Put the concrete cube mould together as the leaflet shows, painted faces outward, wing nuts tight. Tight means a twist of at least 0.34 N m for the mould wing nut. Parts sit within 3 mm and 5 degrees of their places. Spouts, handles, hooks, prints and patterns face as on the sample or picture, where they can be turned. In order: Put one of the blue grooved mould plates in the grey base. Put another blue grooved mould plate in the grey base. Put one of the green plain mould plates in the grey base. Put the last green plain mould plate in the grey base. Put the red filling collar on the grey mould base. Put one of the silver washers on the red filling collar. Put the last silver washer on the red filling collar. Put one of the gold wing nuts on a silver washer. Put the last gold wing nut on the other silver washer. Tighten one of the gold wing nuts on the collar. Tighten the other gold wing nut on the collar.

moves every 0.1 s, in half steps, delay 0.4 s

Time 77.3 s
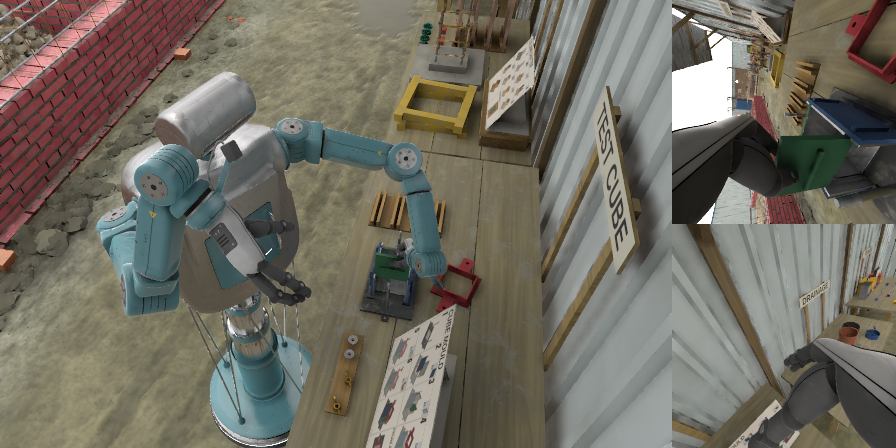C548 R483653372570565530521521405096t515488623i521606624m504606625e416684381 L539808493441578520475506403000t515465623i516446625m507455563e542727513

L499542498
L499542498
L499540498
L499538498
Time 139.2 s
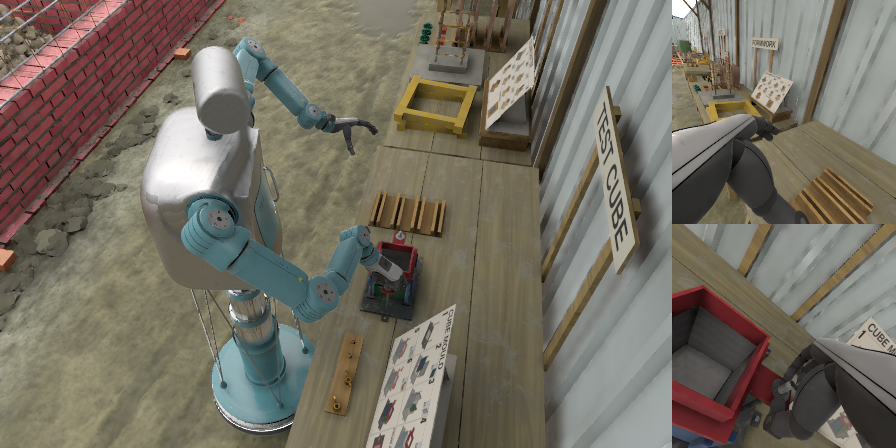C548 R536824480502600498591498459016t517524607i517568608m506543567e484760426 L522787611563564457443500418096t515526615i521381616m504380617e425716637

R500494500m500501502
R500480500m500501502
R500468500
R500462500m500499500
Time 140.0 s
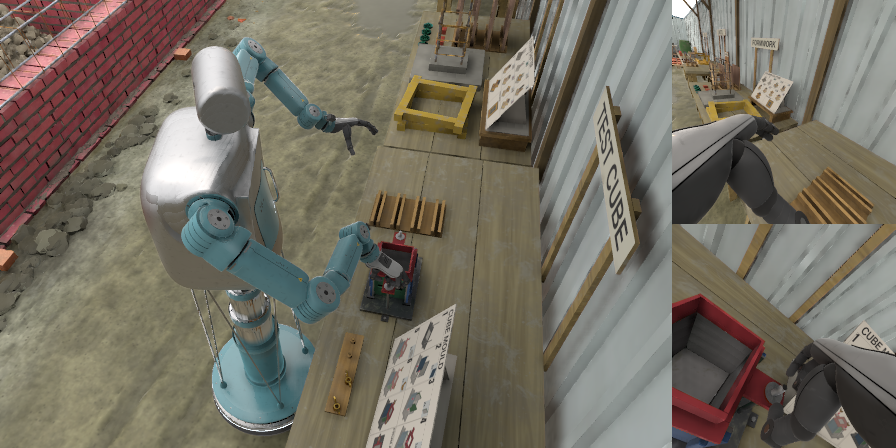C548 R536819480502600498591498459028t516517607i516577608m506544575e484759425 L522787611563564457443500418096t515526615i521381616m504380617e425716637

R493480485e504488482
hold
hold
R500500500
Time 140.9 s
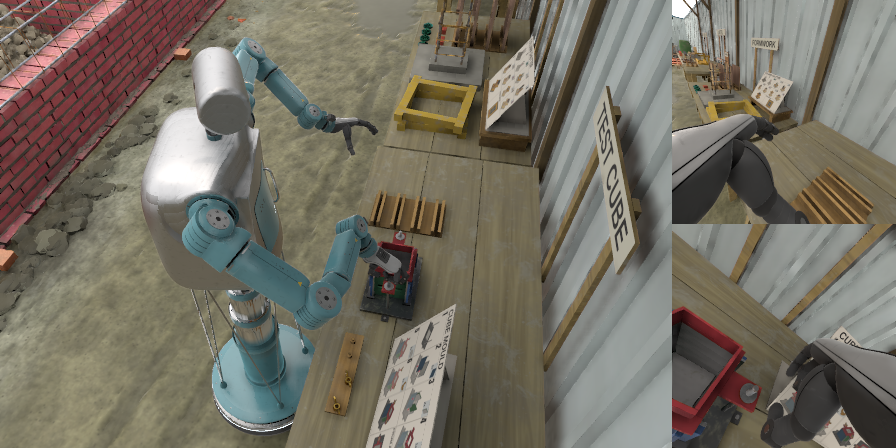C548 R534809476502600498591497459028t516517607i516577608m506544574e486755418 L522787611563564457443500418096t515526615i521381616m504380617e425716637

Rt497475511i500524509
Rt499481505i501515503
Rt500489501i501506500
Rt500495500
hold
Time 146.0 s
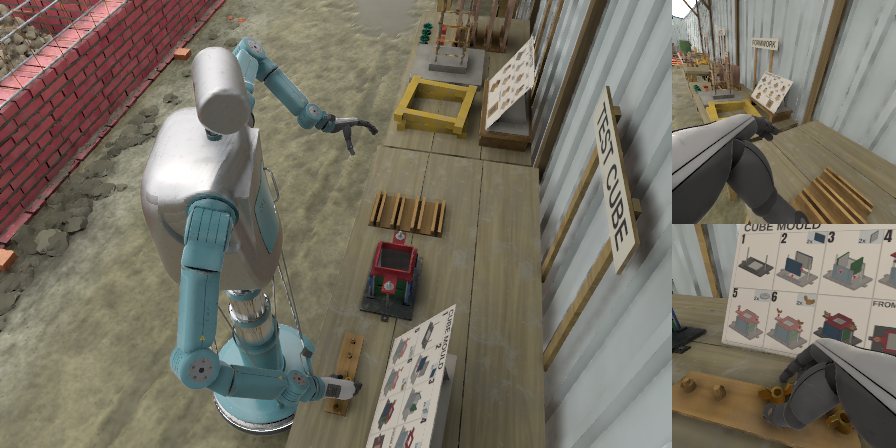C548 R504850417522579558593500464023t515521624i516573626m506544574e416767388 L522787611563564457443500418096t515526615i521381616m504380617e425716637

hold
Ri500494500
Rt499504500i500495500
Rt499504500i500495500
Rt499505500i500494500
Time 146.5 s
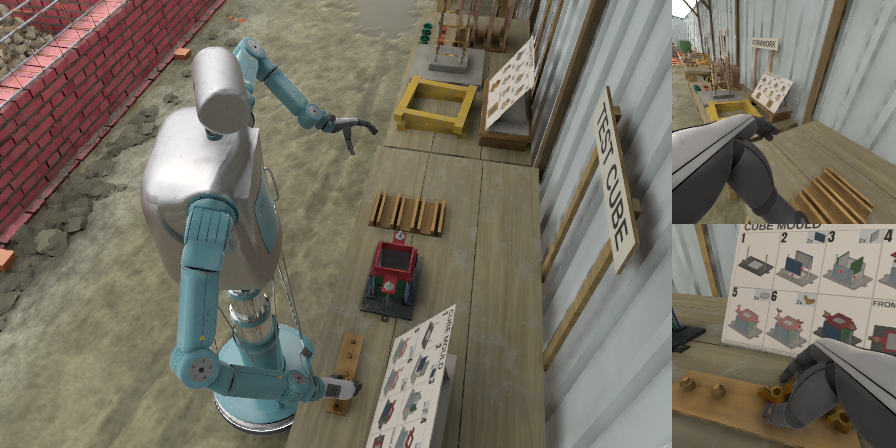C548 R504850417522579558593500464022t516521624i515572626m506544574e416767388 L522787611563564457443500418096t515526615i521381616m504380617e425716637

Rt499505500i500495500
Rt499505500i501494500
Rt499504499i500496499
Rt500510497i502491497m500500497
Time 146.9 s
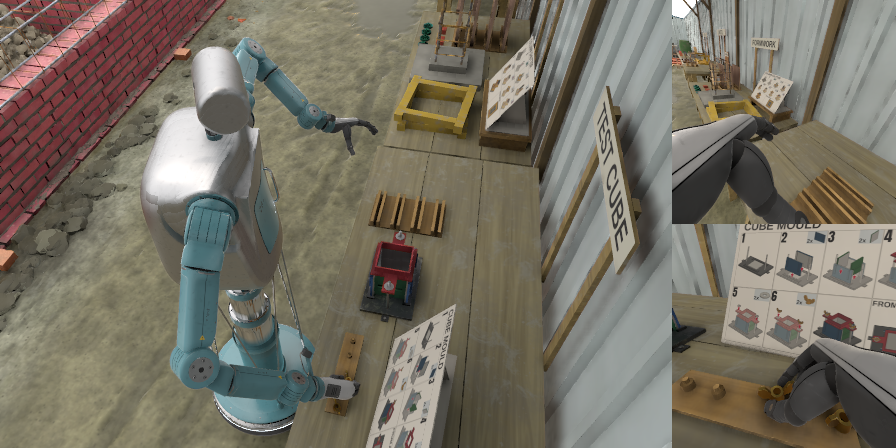C548 R504850417522579558593500464013t516526625i515564625m506544574e416767388 L522787611563564457443500418096t515526615i521381616m504380617e425716637

Rt500515495i502486495
Rt500512496i502490496m500500497
R501492502t500507498i501494498m500500497
R501476502m500500497
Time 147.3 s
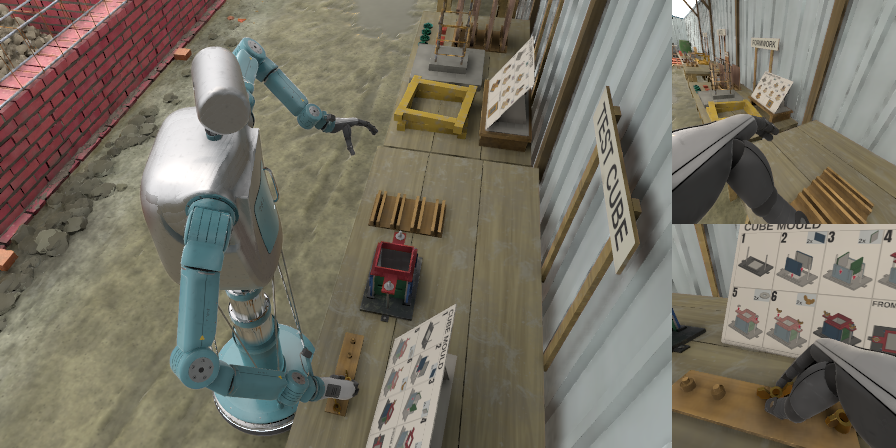C548 R504850417522579558593500464009t516528625i515561626m506544575e416767388 L522787611563564457443500418096t515526615i521381616m504380617e425716637

R504456507500502500500m500500497
R508440518m500500497e535438446
R513432533502504499500i501493498m500500497e536442456
R518432555502506499500t500509498i501491497m500500497e544454468
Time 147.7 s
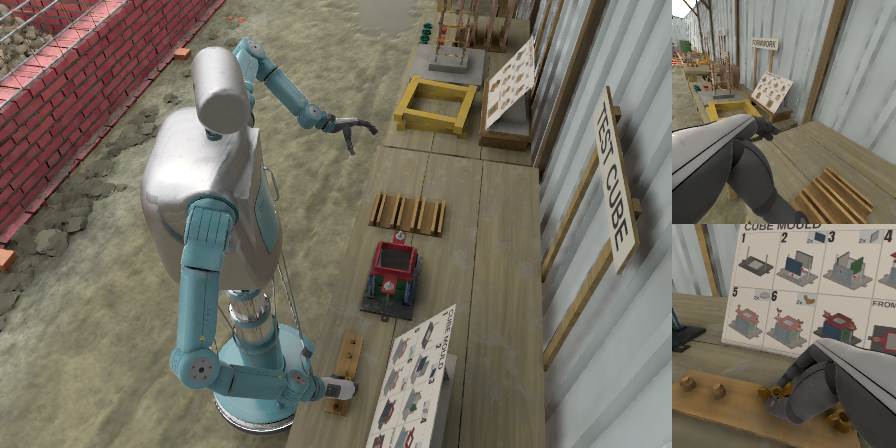C548 R504850417522579557593500464008t516529624i516560625m506544571e416766388 L522787611563564457443500418096t515526615i521381616m504380617e425716637

R525436568500508500500t500511497i501490496m500500497e547472482
R528442577501510502500t501512497i502488496m500500497e542494499
R530448583501510502500t501514496i502487496e538516513
R531454587500510500500t501516495i502486495m500501498e537532523
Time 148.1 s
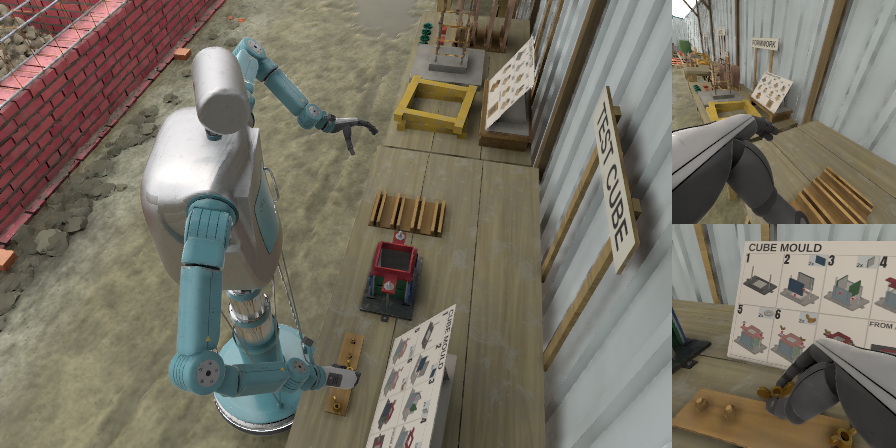C548 R505838421524579557593500462008t516529624i516560625m506544567e423755377 L522787611563564457443500418096t515526615i521381616m504380617e425716637

R534460588500510500500
R534462590502510499500
R535464592502510499500t501515496
R535466592500512500500
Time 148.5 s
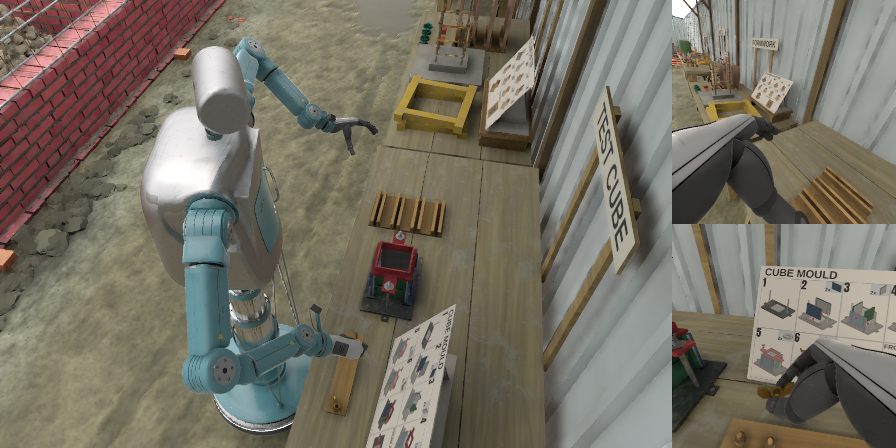C548 R511826436527579555590500456008t516529624i516560625m507544564e432752376 L522787611563564457443500418096t515526615i521381616m504380617e425716637

R535470592500514500500e550558578
R534472594500512500500e552552586
R536472594500512500500e550546593
R536474594500512500500e548538600
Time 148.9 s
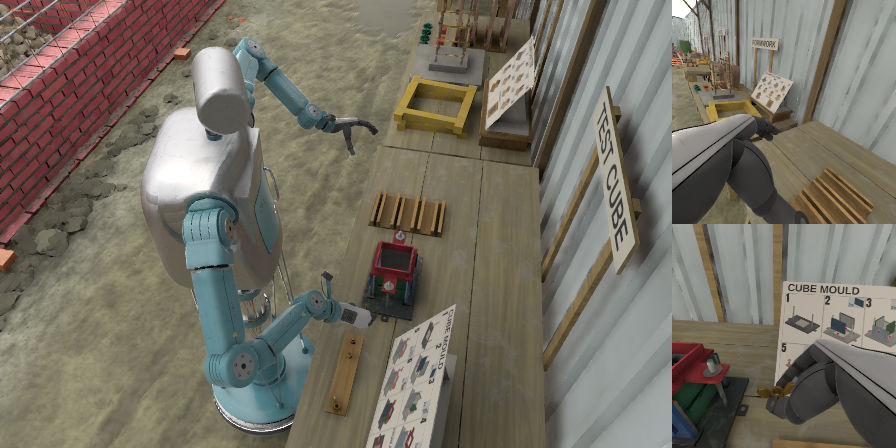C548 R519818455531578553586500449008t516530624i516560625m507545563e440763385 L522787611563564457443500418096t515526615i521381616m504380617e425716637

R536474594499512498500e548530604
R536476594499512498500t501510497i501491497e546520607
R534478594500512500500t501506498i501495498e548508606
R536478594500512500500e552494603
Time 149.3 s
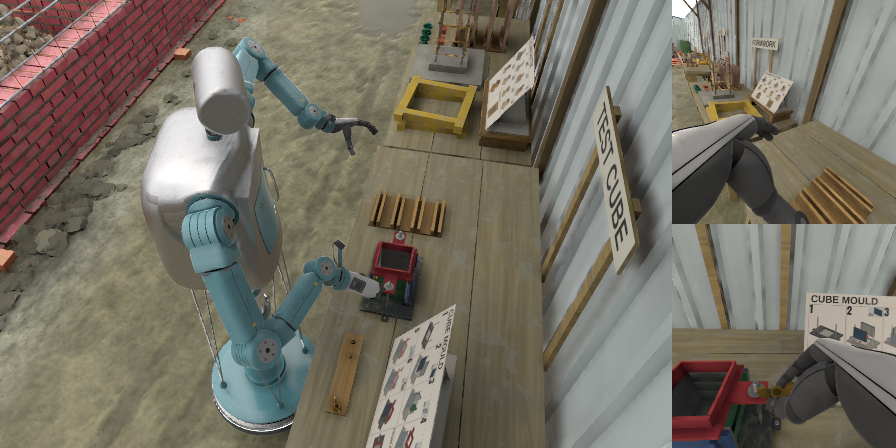C548 R526811475536579550581500441008t516530624i516560625m507545563e450775403 L522787611563564457443500418096t515526615i521381616m504380617e425716637

R536482594500510500500m500500501e545486603
R536484594500510500500t501507498i501493498e538482606
R534488596502510499500t500509498i501491498e540470600
R534494596500508500500t501510498i502490497e550450593
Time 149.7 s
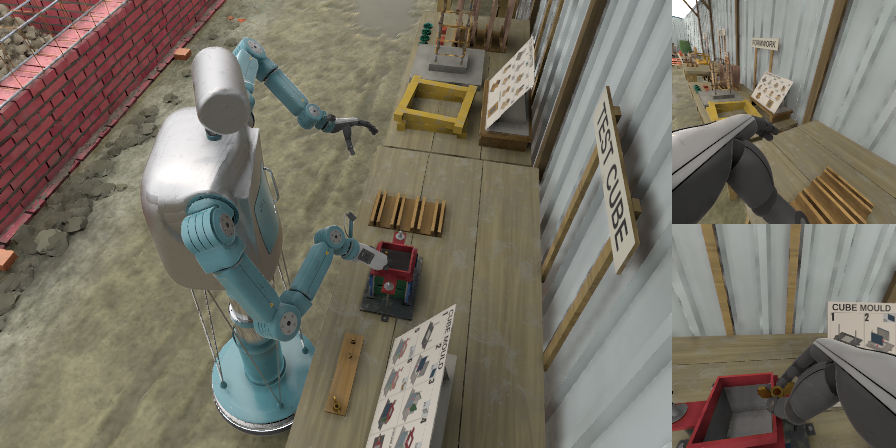C548 R534806495541579546575500434008t516529624i516560625m507545563e461779426 L522787611563564457443500418096t515526615i521381616m504380617e425716637

R531504585500506500500t501512497i502488496m500500499e548442581
R527518567500504500500t501513497i502487496e536446568
R518526542500504500500t501515496i502485495e521462550
R509528520e510480528
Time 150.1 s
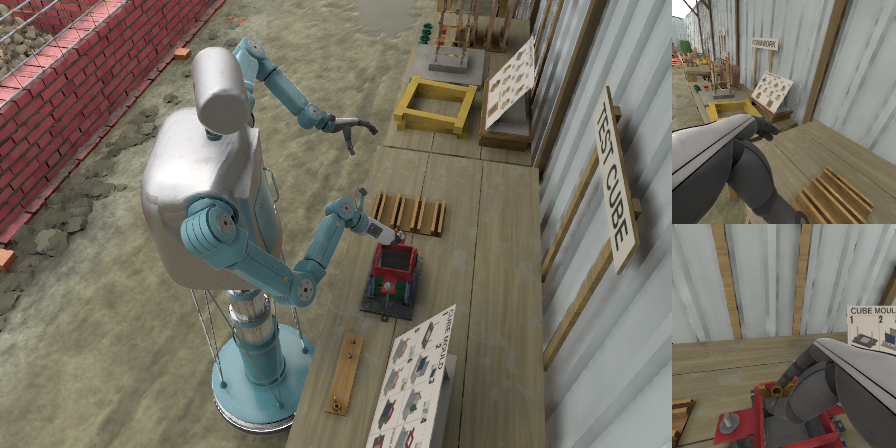C548 R542803515544579543570500429008t516529624i516561625m507545563e470775448 L522787611563564457443500418096t515526615i521381616m504380617e425716637

R502526506e504492511
R500522500t501512497i502488496e501494504
R500516500t500507498i501493498e501496502
Rt500506498i501494498
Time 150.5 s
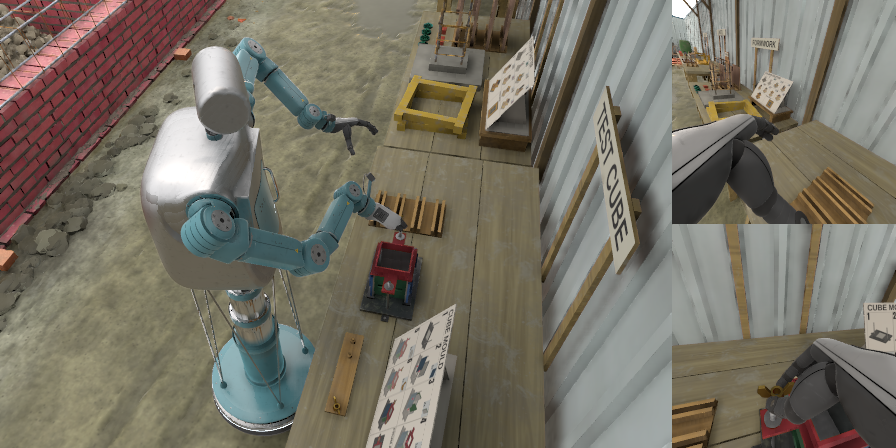C548 R548806530546579541567500426008t516530624i516560625m507545562e478764463 L522787611563564457443500418096t515526615i521381616m504380617e425716637

Rm500500501
hold
hold
R501506497502494499500
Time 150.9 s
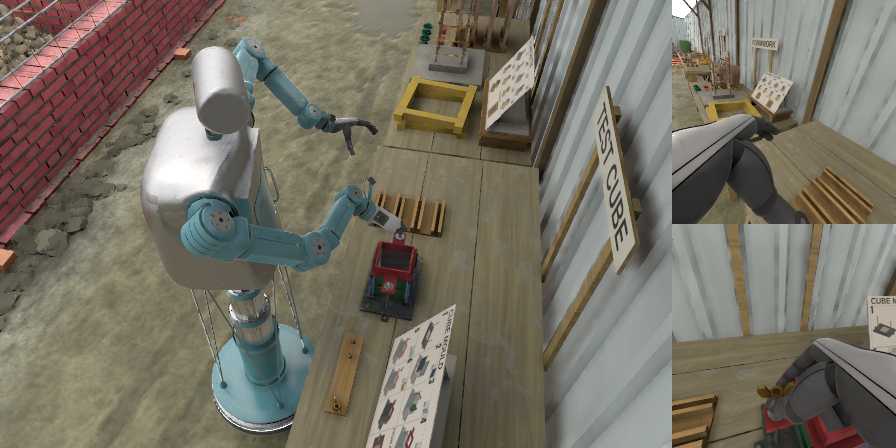C548 R548811531546579541567500426008t516530624i516560625m507545562e478762465 L522787611563564457443500418096t515526615i521381616m504380617e425716637

R501510496501488497500e509502478
R503512495501486496500e513498475
R503510495501488496500e512498479
R501512497499492498500
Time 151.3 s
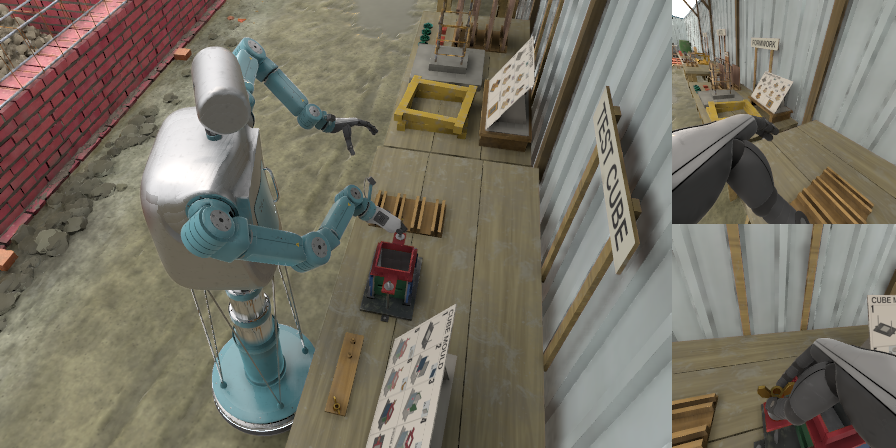C548 R548811531546579542567500426009t516529624i516560625m507545563e478762465 L522787611563564457443500418096t515526615i521381616m504380617e425716637

R499512498
R498510501
R498512501
Rt499507499i501491498
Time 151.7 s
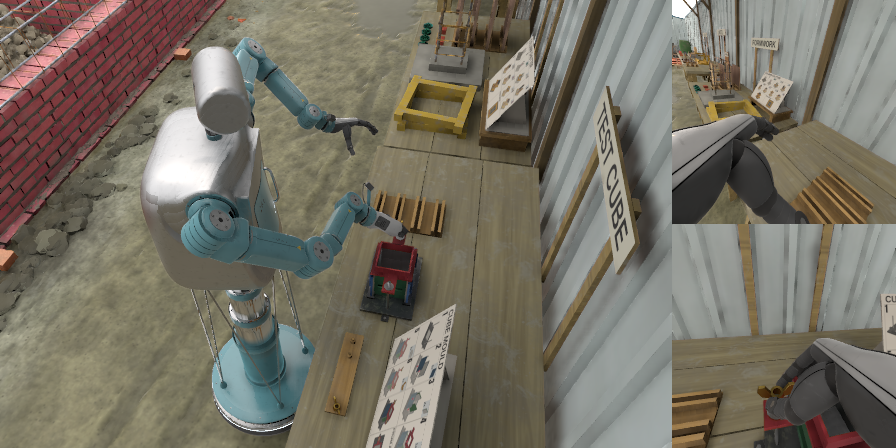C548 R548814530544577546574498432009t516529624i516560625m507545563e480762461 L522787611563564457443500418096t515526615i521381616m504380617e425716637

Rt499508498i502489497
Rt498509498i502487496
Rt498510497i502486495
Rt498512497i502484494m500500499
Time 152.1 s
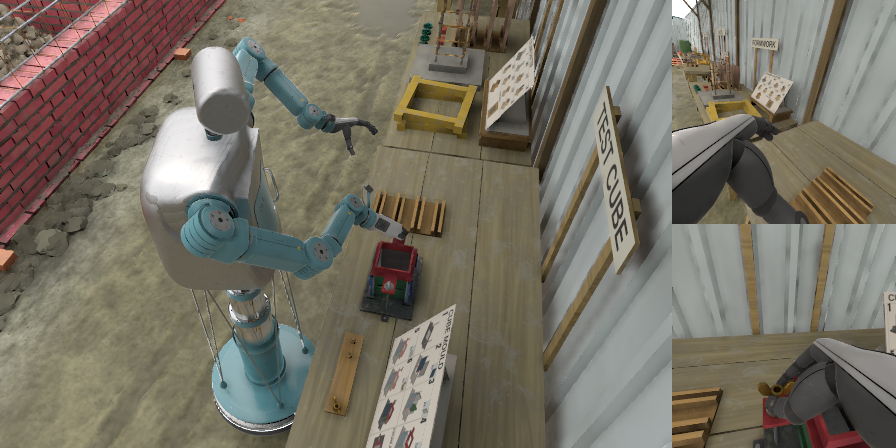C548 R548815530544577546574498433008t518530623i516561625m507545563e480763460 L522787611563564457443500418096t515526615i521381616m504380617e425716637

R500504500i503484494
R502492499t499512497i502487496
R500484500t500508498i501493498
R500482500t501507499i501495499
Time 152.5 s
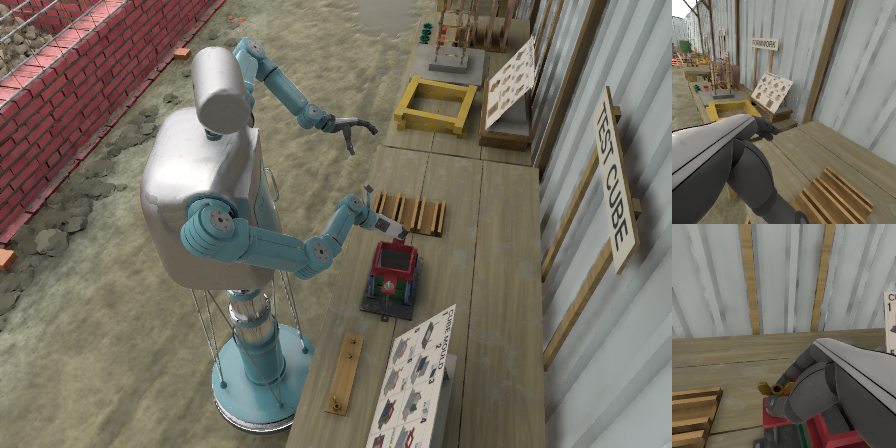C548 R548815530544577546574498433007t518530624i515561625m507545563e480763460 L522787611563564457443500418096t515526615i521381616m504380617e425716637

R500486500m500500501
hold
hold
hold
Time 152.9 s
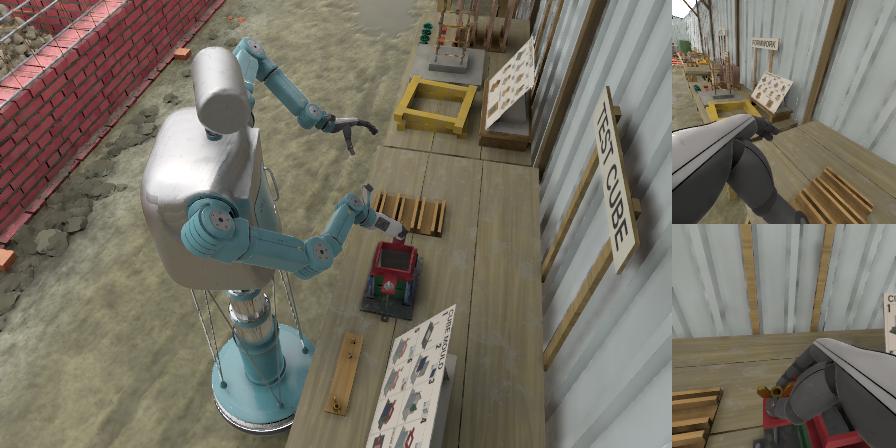C548 R548814530543577546574498433008t516529624i516560625m507545562e480763460 L522787611563564457443500418096t515526615i521381616m504380617e425716637

R500504500501502504500
R500510500502504506500
R501512502
R501510502
R500510500
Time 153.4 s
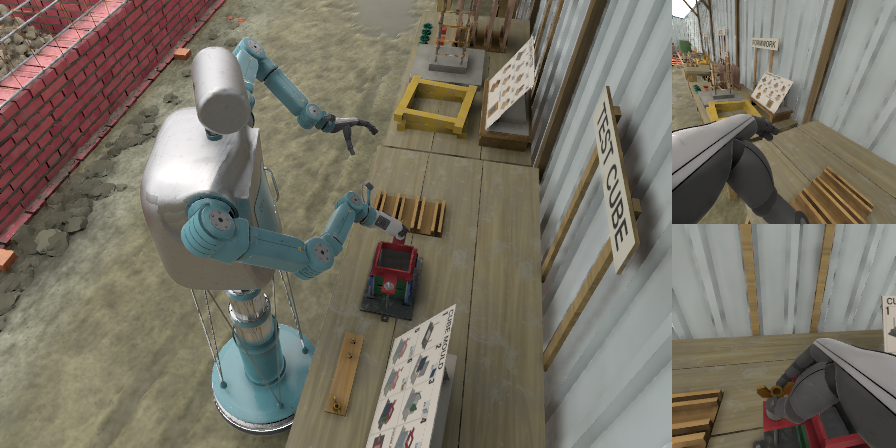C548 R548812530543578546574498433009t516529625i516561626m507545563e481762460 L522787611563564457443500418096t515526615i521381616m504380617e425716637

R499508498
R500504500
R500502500
hold
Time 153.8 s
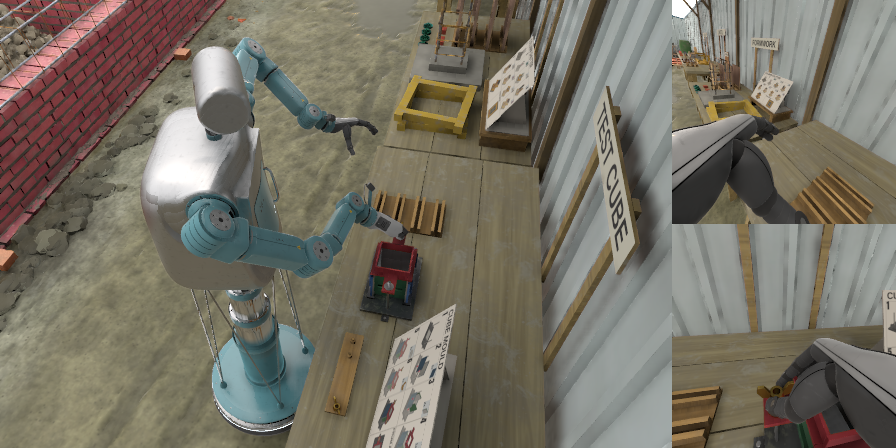C548 R548815530542578546573501432009t516529625i516561626m507545563e480763461 L522787611563564457443500418096t515526615i521381616m504380617e425716637

hold
hold
R500506500
R500512500
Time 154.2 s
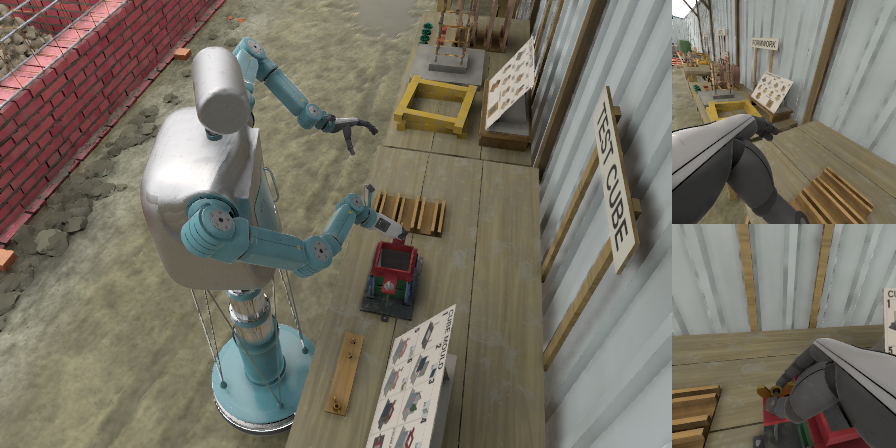C548 R548816530542578546573501432009t516529625i516561626m507545563e479763462 L522787611563564457443500418096t515526615i521381616m504380617e425716637

R500516500
R500514500
hold
R500504500t501508498i500493498
Rt502509497i501492497
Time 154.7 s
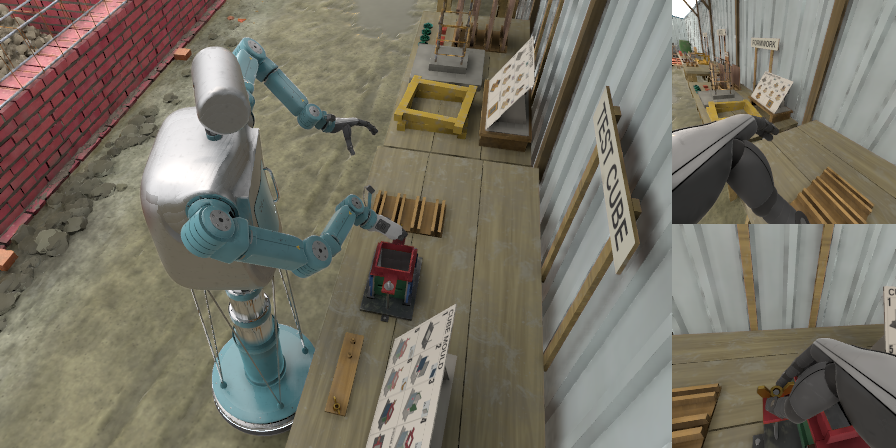C548 R548817530542578546573500432009t516529625i516561626m507545563e479763462 L522787611563564457443500418096t515526615i521381616m504380617e425716637

Rt502511497i501490497
Rt502512496i502489496
Rt500506499i500494499
Rt499500500i500501500
Rt500499500
Rt500498500i500502500
Rt500498500i500502500
R500502500t500497500i500503500
Rt499492500i499510500m500498503
Rt499494500i499510500m500500504
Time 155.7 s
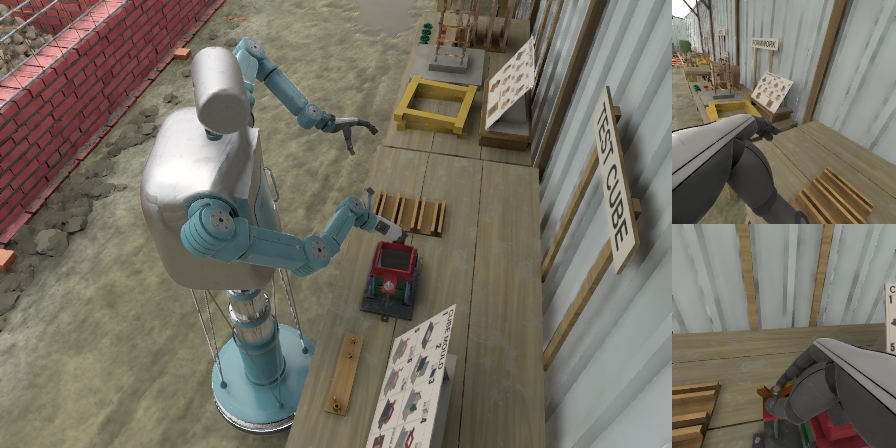C548 R548819530542578546573500432010t516528625i516561625m507545563e478763463 L522787611563564457443500418096t515526615i521381616m504380617e425716637

Rm500500506
Rm500500506
Rm499500505
Rm499499504
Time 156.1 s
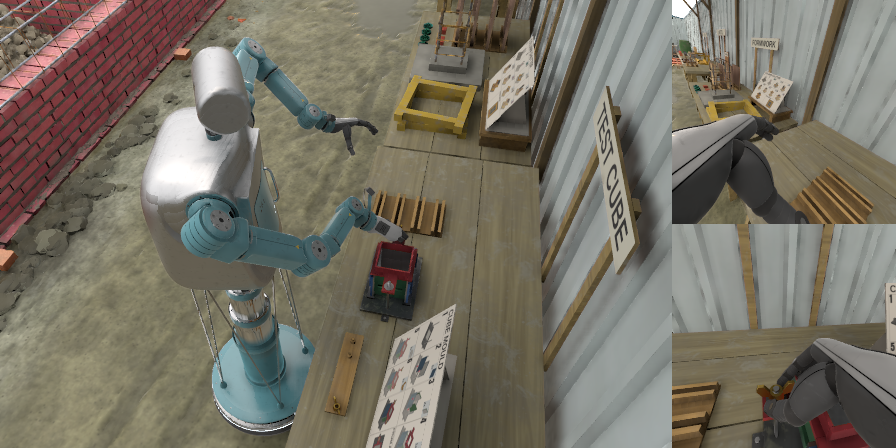C548 R548819530542578546573501432016t516524625i516565625m507545564e478764463 L522787611563564457443500418096t515526615i521381616m504380617e425716637

R500492500
R500478500m500500502
R499466498e516490484
R498458494e522486478
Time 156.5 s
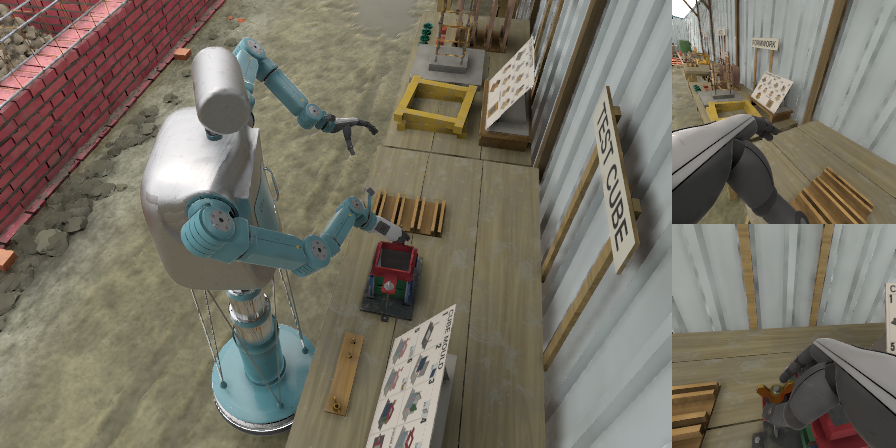C548 R548819530542578546573501432023t516520624i515573625m507544571e478764463 L522787611563564457443500418096t515526615i521381616m504380617e425716637

R492460477500498500500e528484457
R482468453500496500500
R472480429498496501500
R466488412500494500500
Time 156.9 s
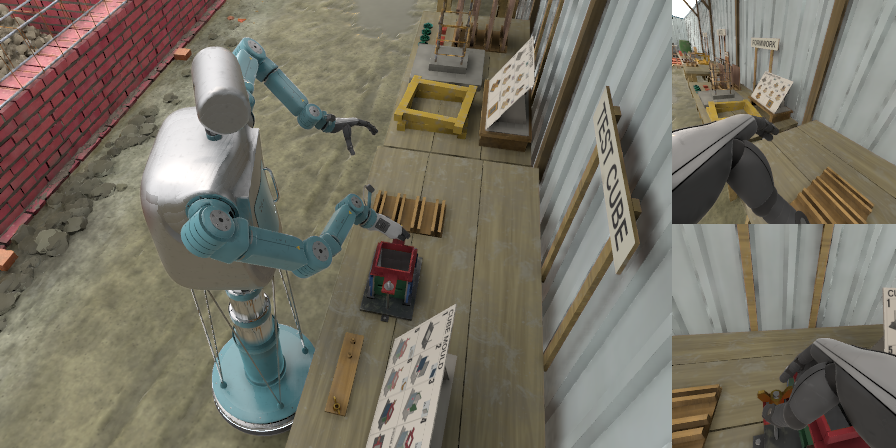C548 R548815530542578546573501432023t516520624i515573625m506544574e480763461 L522787611563564457443500418096t515526615i521381616m504380617e425716637

R462494405500494500500
R461500401500492500500
R461504403500492500500e478498389
R461506403500492500500e474490393
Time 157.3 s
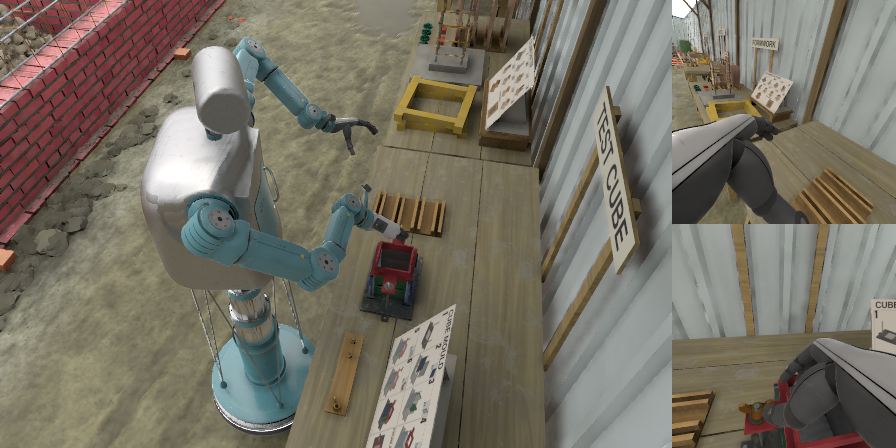C548 R545808521541578546574500433024t516520624i515573625m506544574e484762447 L522787611563564457443500418096t515526615i521381616m504380617e425716637

R461506403500492500500e467484395
R461510401498490501500e459478396
R461510403500490500500e454472400
R461512403501490502500e449466403
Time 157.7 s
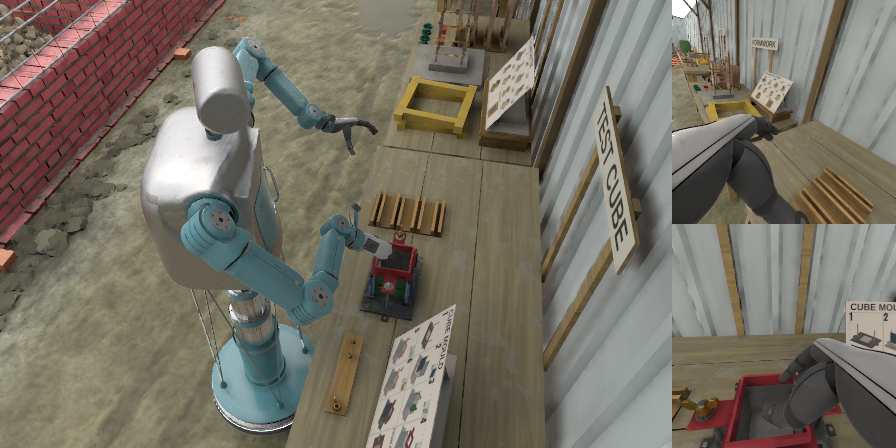C548 R536808501539578549578500437024t516520624i515573625m506544574e480764423 L522787611563564456443500418096t515526615i521381616m504380617e425716637

R461512403501490502500e444460409
R461512403500490500500e440454415
R461512403500490500500
R461514403500490500500
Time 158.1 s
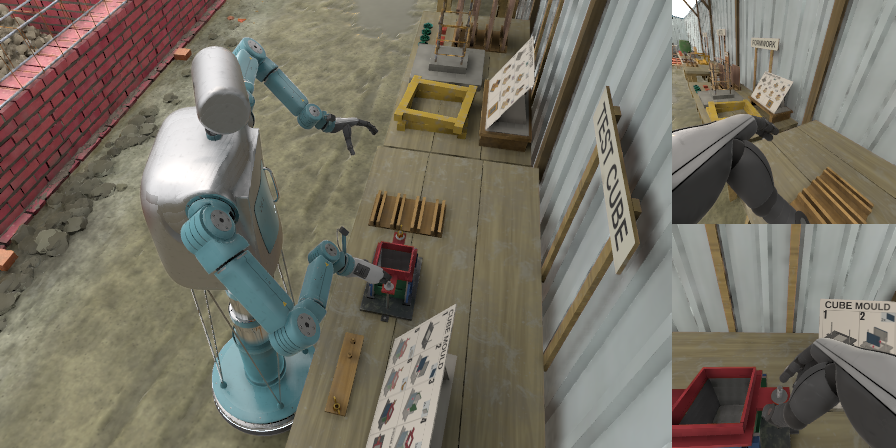C548 R527809480536578551582500443024t516520624i515573625m506544574e471759401 L522787611563564457443500418096t515526615i521381616m504380617e425716637

R461514403500490500500
R463514403500490500500
R463516403500490500500
R461520403498490501500
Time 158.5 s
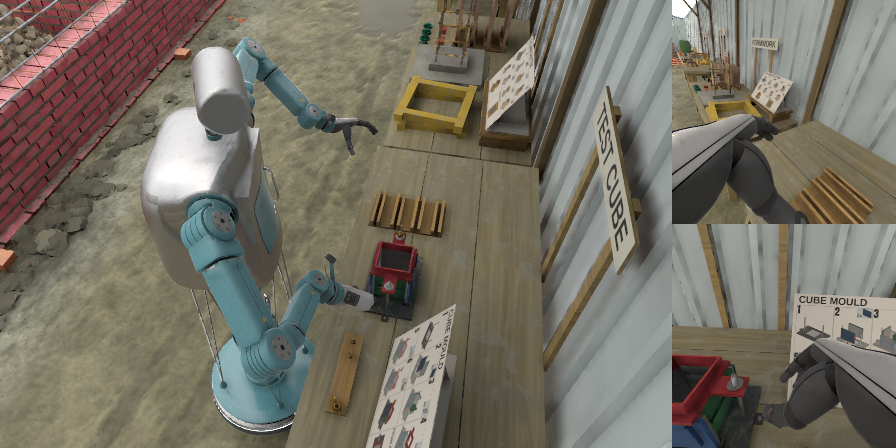C548 R519812459532578554586500449024t516520624i515573625m506544574e459750383 L522787611563564457443500418096t515526615i521381616m504380617e425716637

R462520407500490500500
R467520414500490500500
R471520425500492500500
R480514452e473490494
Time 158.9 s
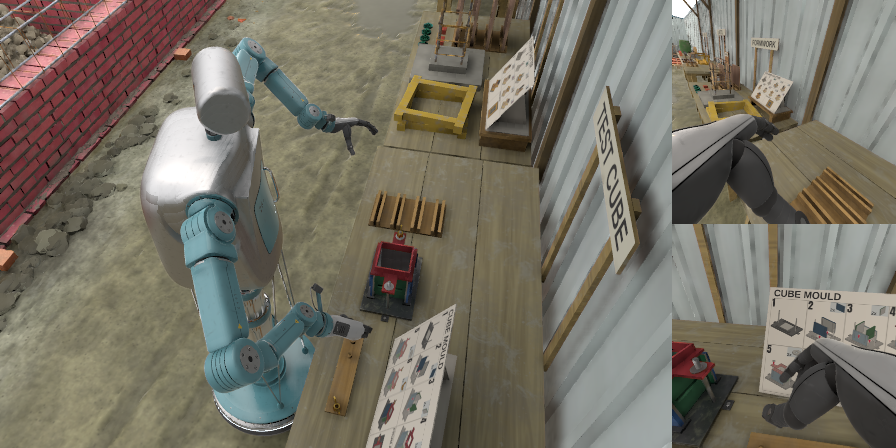C548 R511815439528578556590500455024t516520624i515573625m506544574e444738371 L522787611563564457443500418096t515526615i521381616m504380617e425716637

R489510472500498500500e470504498
R492508482500498500500e468512500
R495506485500498500500e466512501
R494506481e467514503
